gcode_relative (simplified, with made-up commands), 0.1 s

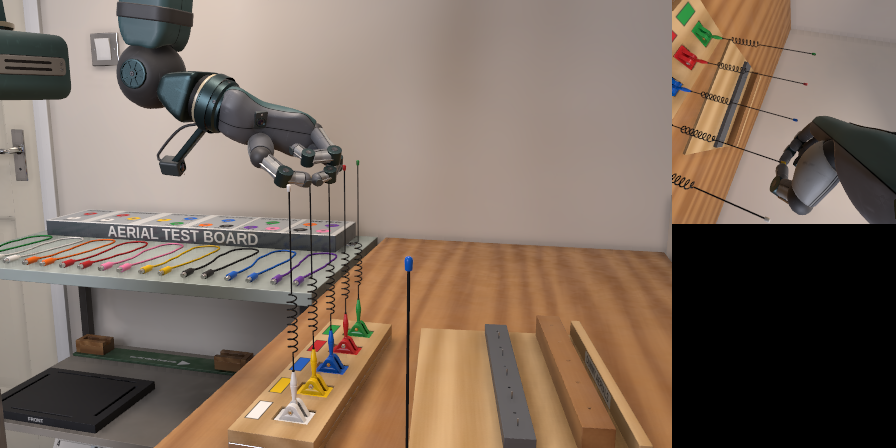R 87 -468 254, -48 -70 -53, 80 -59 6, 0, tips 18 37 106, 19 52 107, 6 44 70. Base. Camera -522 -756 342, 90 40 -19, 40 -92 -1

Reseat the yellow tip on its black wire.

G4 P0
